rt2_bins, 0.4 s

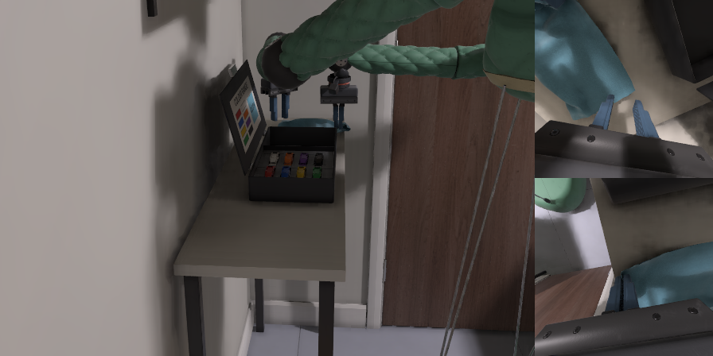R 756 -215 35, 0 0 -100, 78 63 0, 3. L 897 -104 66, 0 1 -100, 12 99 1, 34. Base. Camera -382 1341 593, 63 -69 -35, -74 -67 -2

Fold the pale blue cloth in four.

0 128 128 128 128 128 128 255 124 132 98 128 128 128 177 128 128 128
